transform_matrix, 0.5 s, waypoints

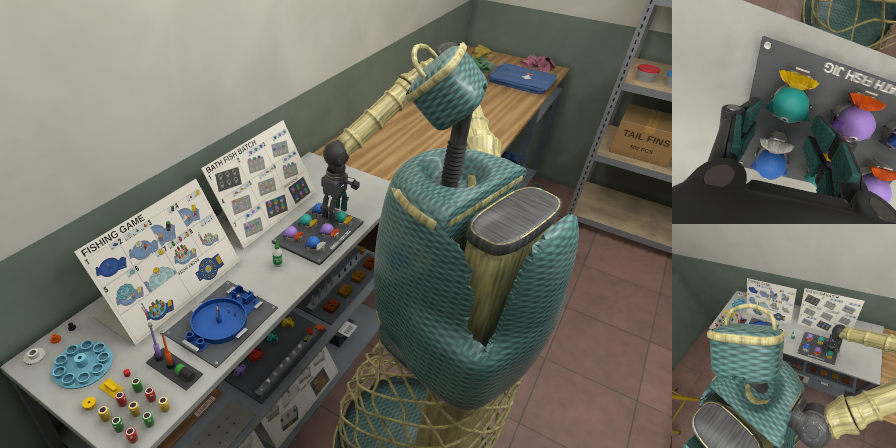R 566 -118 49, 0 0 -100, -26 97 0, 66. Camera -512 903 1137, 57 -55 -61, -67 -74 3
matrix: -0.967 -0.256 -0.004 0.566 -0.256 0.967 -0.001 -0.118 0.004 0.000 -1.000 0.049; gripper: 0.066

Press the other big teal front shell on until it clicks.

matrix: -0.967 -0.257 -0.003 0.550 -0.257 0.967 0.001 -0.121 0.003 0.002 -1.000 0.077; gripper: 0.028
